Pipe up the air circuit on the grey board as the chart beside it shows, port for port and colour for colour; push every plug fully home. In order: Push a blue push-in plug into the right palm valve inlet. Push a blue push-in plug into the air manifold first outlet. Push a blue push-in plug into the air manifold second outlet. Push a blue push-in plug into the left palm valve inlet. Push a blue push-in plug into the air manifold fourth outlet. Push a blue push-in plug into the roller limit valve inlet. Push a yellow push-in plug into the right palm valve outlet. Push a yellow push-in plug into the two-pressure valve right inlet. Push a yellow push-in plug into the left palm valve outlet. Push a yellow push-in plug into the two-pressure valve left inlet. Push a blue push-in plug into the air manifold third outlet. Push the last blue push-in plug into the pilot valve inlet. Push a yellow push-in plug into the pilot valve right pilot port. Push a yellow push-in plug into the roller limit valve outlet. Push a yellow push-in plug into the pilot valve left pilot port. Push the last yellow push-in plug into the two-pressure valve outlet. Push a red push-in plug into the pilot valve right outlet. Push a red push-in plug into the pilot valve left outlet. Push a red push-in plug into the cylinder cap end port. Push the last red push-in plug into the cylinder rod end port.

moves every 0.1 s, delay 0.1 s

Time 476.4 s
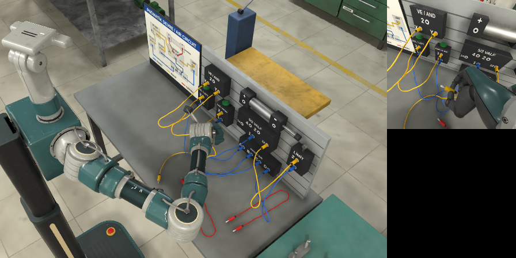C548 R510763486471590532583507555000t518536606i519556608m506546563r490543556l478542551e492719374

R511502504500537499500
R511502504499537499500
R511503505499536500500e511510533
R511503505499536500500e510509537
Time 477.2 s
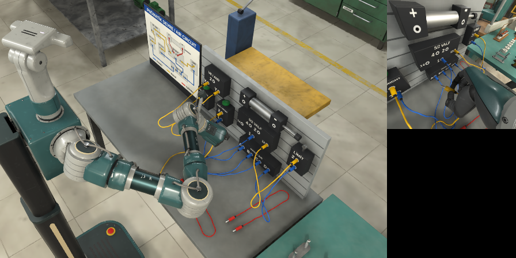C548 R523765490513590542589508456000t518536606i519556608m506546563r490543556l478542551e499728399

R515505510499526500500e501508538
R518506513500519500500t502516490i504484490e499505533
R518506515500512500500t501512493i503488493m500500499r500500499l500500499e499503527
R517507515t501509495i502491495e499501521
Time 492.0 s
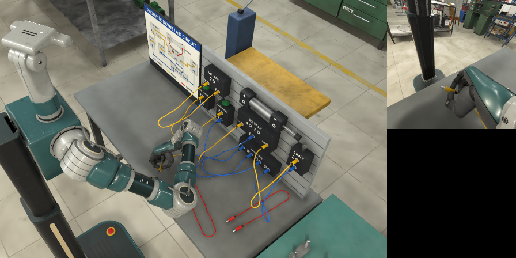C548 R466800476492590458402501521000t518535606i519556608m507545562r490542556l478542551e486757412

R505483515500465500500e516463547
R505483514501465500500t501509496e512460545
R506483514501465499500e509459543
R507483514500466499500t501510495i501490494e505458541
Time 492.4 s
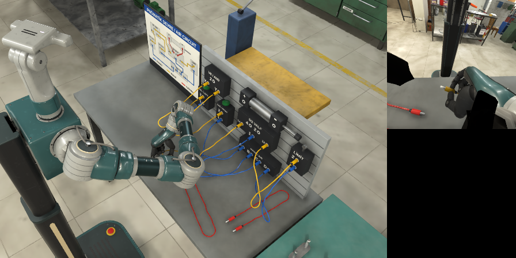C548 R469793482514590459404501471000t518535606i519556608m507545562r490543555l478542551e493742432

R507482515500466500500t501512494i502489493e501456539
R507481516501465500500e498454537
R508480517501465500500e495452534
R510478518501465499500
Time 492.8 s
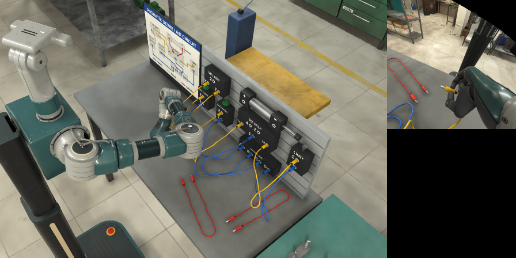C548 R473786489532590471431502428000t518535606i519556608m507545562r490543555l478542551e494724448

R512475520501465499500i503488493
R513474521501465500500t502513493i503487492
R514472522501465500500
R514472523501465500500e486438516
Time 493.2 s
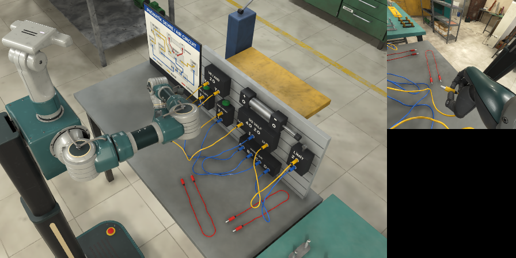C548 R480775498542590492474503403000t518535606i519556608m507545562r490543555l478542551e491710457

R514472523501466500500
R515470524501467500500
R515471524501469501500t501515492i503485491
R519468527502473501500
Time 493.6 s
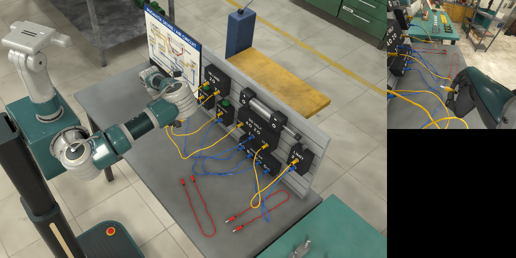C548 R486764509540591514523504403000t518535606i519556608m507545562r490543555l478542551e487690460

R519466529502477501500
R520466531501480501500t501511494i502489493
R521469532501483500500i502490494
R522475530501487500500t501509495i501491494
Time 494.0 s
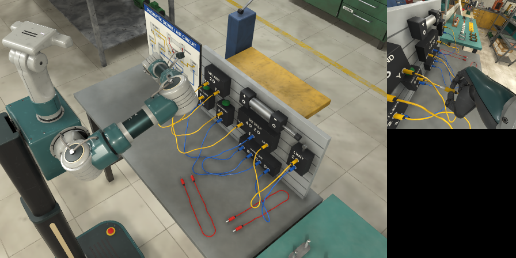C548 R496748523531591528555507417000t518535606i521556608m507545562r490543555l478542551e486680457

R523483528501491500500t501512494i500489493
R522492524501494500500t502514492i500487491
R519500520t503516491i503486490
R515504515t503518490i503484489
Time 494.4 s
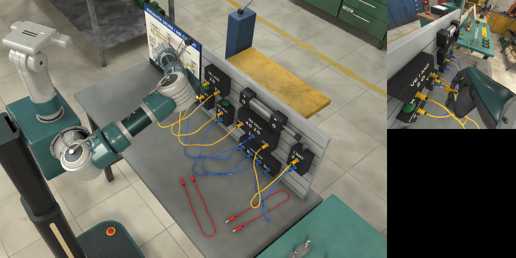C548 R504744533527591531562508422000t517535606i520555608m507545562r490543555l478542551e485680459

R510504509t503519488i504483487
R505502505t503518489i504483488
Rt502514492i503487491
Rt501509496i502491495m500500499l500500499
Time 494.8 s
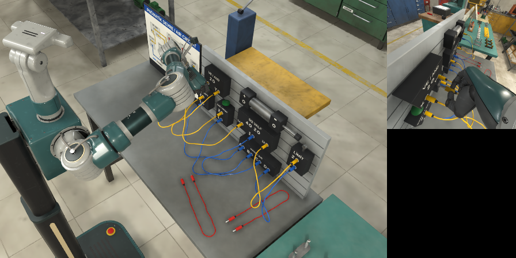C548 R509745537527591531562508422000t518535606i519555608m507545562r490543555l478542551e484683462

Rt501508496i502492495
hold
Rm500500501l500500501
hold
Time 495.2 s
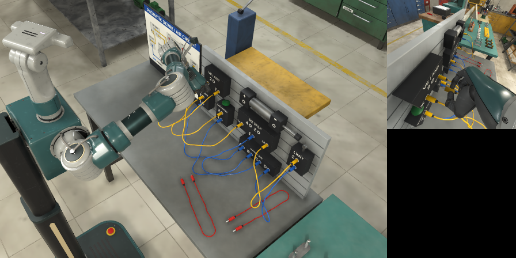C548 R509746537527591531562508422000t518535606i520556608m507545562r490544555l478542550e484683462

hold
hold
hold
R504498502499501501500
R508496505499502502500
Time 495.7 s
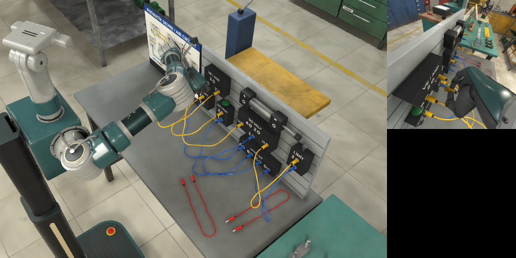C548 R509745537527591531562508422000t518535606i520556608m507545563r490544555l477542551e484683462

R510495507499502502500
R509496507499502501500
R507497505
R504499503
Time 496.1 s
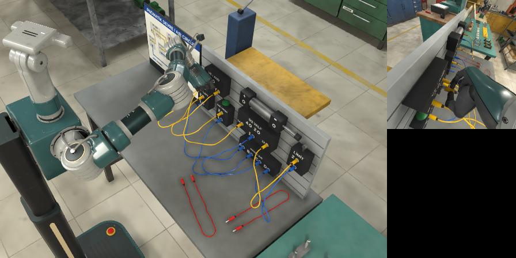C548 R514744540526592529560508420000t518535606i520556608m507545563r490544555l477542551e482684465

R501499501
Rt502510495i501490494l501500500
Rt502512494i501489493
Rt502514492i501487491
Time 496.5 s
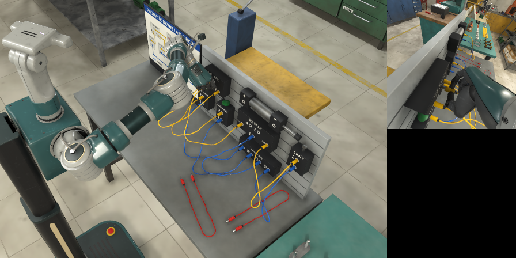C548 R514744540526592529560508420000t518535606i520556608m507545563r490544555l478542551e482685466

Rt503516491i501485490
Rt503518490i501483489
R498500500t504519488i503482487
R496500498
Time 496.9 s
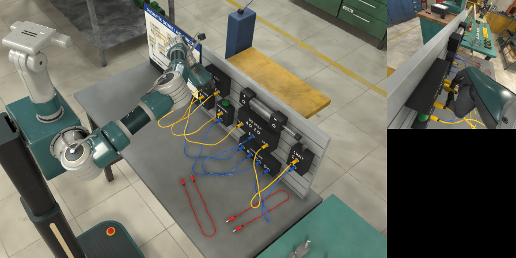C548 R514744540526592529560508420000t517535606i519555608m507545563r490544555l478542551e482685466

R495500496t503517490i503484489
R496501497t502512494i503488493m500500499
R498502499t502508496i502492495l500500499
R500502501
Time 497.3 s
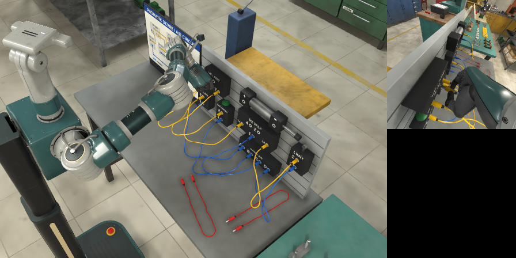C548 R513744539526592529560508420000t519535606i519555608m507545562r490544555l478542551e482684465

R501500502t501509496
R501499502m500500501l501500501
R501499501
hold
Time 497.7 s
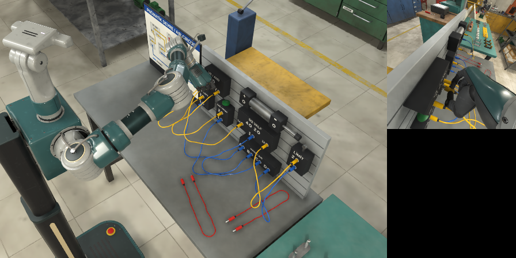C548 R514745540526592529560508420000t519535606i520556608m507545562r490544555l478542550e482685465

R499500500
hold
hold
hold
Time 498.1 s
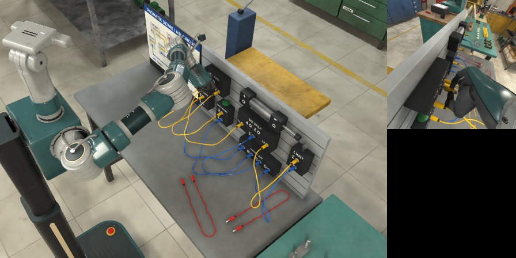C548 R514745540526592529560508420000t519535606i520556608m507545563r490544556l478542551e482685466

hold
hold
R498500499
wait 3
R499498500499500501500t502511494i501490493
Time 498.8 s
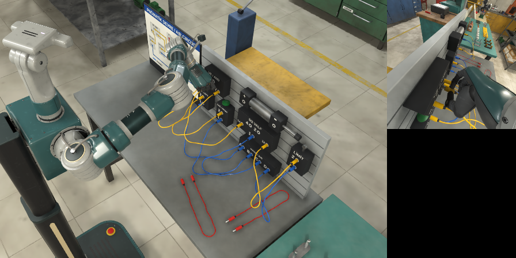C548 R514745540526592529560508420000t519535606i520556608m507545563r490544556l478542551e482685465

R499497501i501489493
R499497502499501501500
hold
R500498501
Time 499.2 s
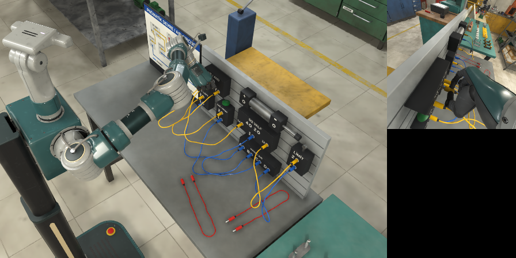C548 R514744540525593527559508420001t519535606i520556608m507545563r490544556l478542551e481685467

R500498501t502514493i501487491
R501498502t503516491i502485489
R501499503500501500500t503519489i503483487
R502499503500503500500t504521487i504481486
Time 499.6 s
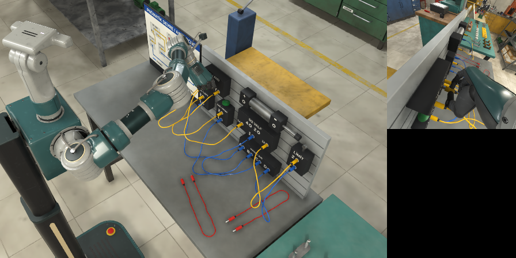C548 R514744540525593527559508420000t518535606i519556608m507545563r490544556l478542551e481685467

R504499504500504500500t504523485i505480484
R505498505500504500500t504523484i505479483e496509509
R505499505500504500500e496511509
R508499506t505523485e496511508
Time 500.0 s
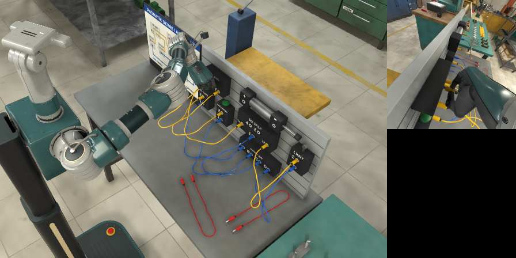C548 R515744542525593526555508417000t518536606i519556608m507545563r490544556l478542551e480687470

R509499506e495510507
R509499506t504522485i505478483e496509506
R506500505e498507504
Re499504503
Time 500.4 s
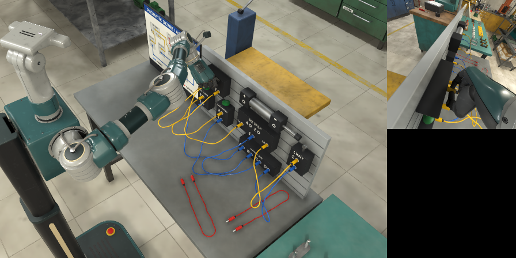C548 R517744543525593525554508416000t516536606i519556608m507545563r490544556l478542551e478691472

hold
hold
hold
R501500501t505517489i504482487
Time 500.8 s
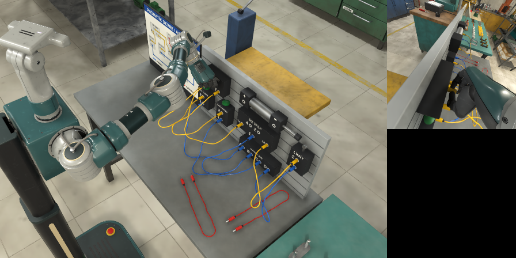C548 R517744543526593525554508416000t515537606i518556608m507545563r490544556l478542551e479692472

R499500499t501506497i501493497
R498500499t500499500i500501500
Rt500499500
R497499499t500498500i500502500
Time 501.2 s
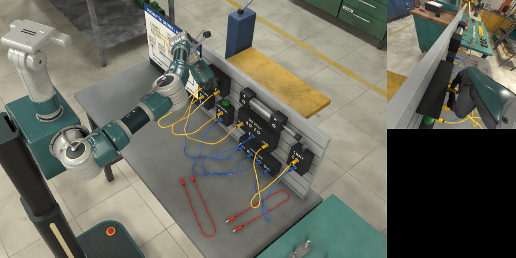C548 R517744543526593526554508416001t514535606i518557608m507545563r490544556l478542551e480691471

R496497498t500497501i500502500
R494494495t500494501i499506500m500499502r500499501l500499501
R491491492t502494500i499507499m500499505r500497503
R486486488t502497500i499505499m500500506r500496505l501498505
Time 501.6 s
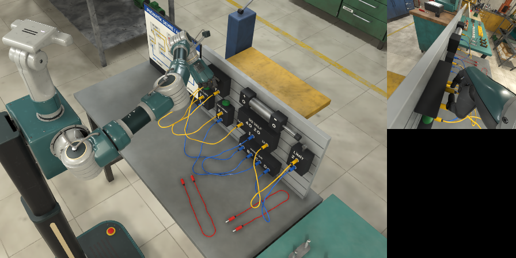C548 R516742542526593526554508416008t514531606i518562609m507545564r490543556l478541551e481690470

R481484484t502499500m500500506r500498506l501499504
R477485477500501500500m500500506l501499506
R475489470500503500500t501500500m500499505e508480479
R476497463499507500500r500500502l500499503e506476478
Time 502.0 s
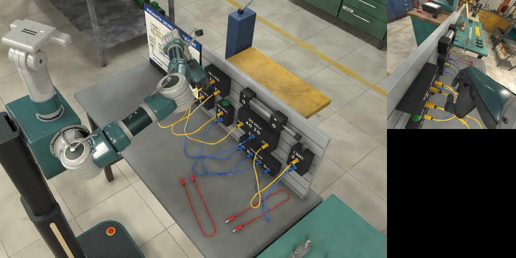C548 R508737534527593526553508416011t517529606i517566608m507544572r490540563l479540557e484685463

R478505457499510500500r500500502e506479478
R481514452499513499500r500500502l500500501e506482477
R484521449499515499500r500500502e504483479
R486523449499519499500e503486483
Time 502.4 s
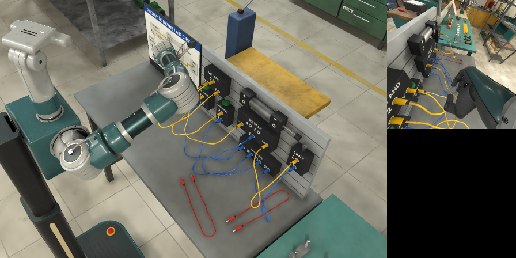C548 R500740515532592521540507409011t517529606i517566608m507543574r490540565l478539559e487675453

R488522452499522499500e506497486
R491522457498526500500i500499500e509507488
R495521460498530500500
R497520464498534500500
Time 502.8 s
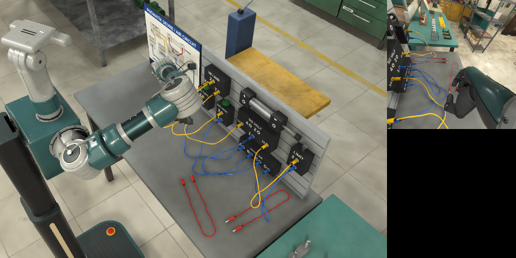C548 R496750493539592506503506400011t517529606i517565608m507543574r490540566l478539559e491674445

R498519467498536499500
R499518469498536499500
R500518469499536500500
R500518468499536500500e511514478
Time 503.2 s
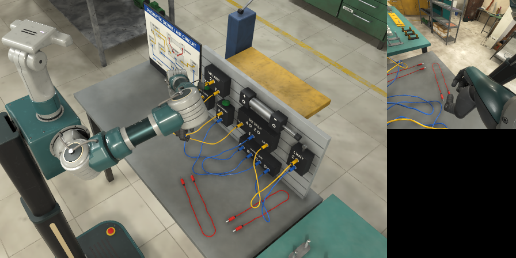C548 R496757480538591487459504409011t517529606i518565608m507543574r490540566l478539559e494679441

R500518469499536500500e512517474
R501517471499536500500e512519471
R503515474499535500500
R504514478499535500500
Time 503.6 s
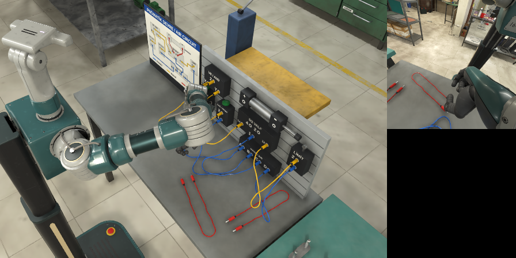C548 R497764467526591468418503442011t517529606i518565608m507543574r490540566l478539559e499686430

R505513481499536501500
R507512483499536501500
R508510484499535500500
R507510485499535500500e502518464
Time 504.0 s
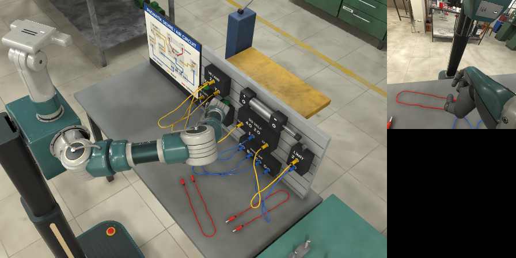C548 R499770459506591458400502490011t517529606i518565608m507543574r490540566l478539559e502691417

R507510484500535500500
R507511483500536501500e497519457
R507511484500536501500e494519456
R507511484500535500500
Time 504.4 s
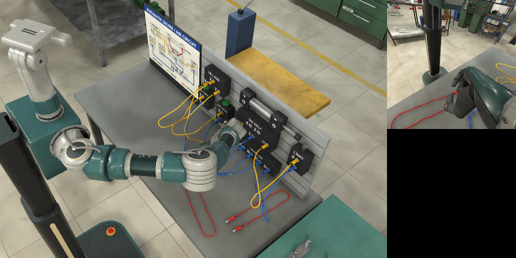C548 R501774452483590460409501541011t517529606i518565608m507543574r490540566l478539559e502698401

R507510484500534500500
R505508485500530500500
R504507488501525500500
R503505492501517500500
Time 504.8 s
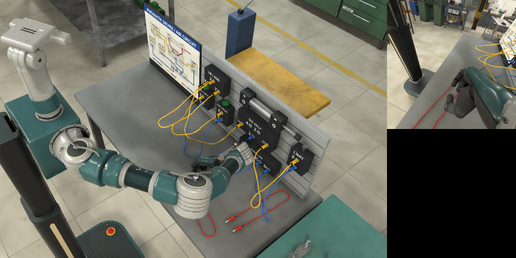C548 R504779446466590472437501578011t517529606i518565608m507543574r490540566l478539559e497703384

R501503495500511500500
R500500498500505500500
hold
hold
